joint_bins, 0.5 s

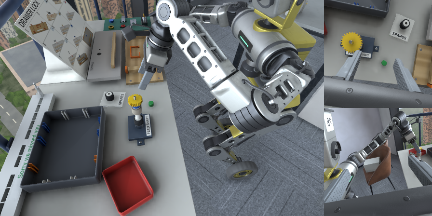R joints 65 45 -2 98 -41 89 -19, 343 -207 335, -10 99 -7, 99 10 -4, 110. L joints 106 38 -71 90 -95 103 47, 520 183 178, 40 -3 -91, -6 -100 0, 62. Torso joints 242. Base. Camera 520 637 564, -8 -64 -76, -99 14 -1

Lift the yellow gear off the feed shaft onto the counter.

128 128 128 128 128 128 128 255 120 142 124 114 116 120 114 144 128 128 128 128
